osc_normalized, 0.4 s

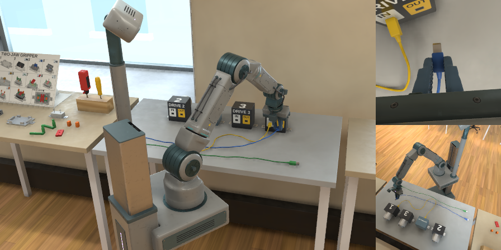R 663 159 929, 30 15 -94, 43 -90 0, 15. Base. Camera -622 -1200 1917, 45 76 -46, 84 -54 -5

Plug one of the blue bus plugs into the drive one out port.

[0.145, 0.144, -0.113, -0.001, 0.002, 0.282, 1.00, 0.000, 0.000, 0.000]
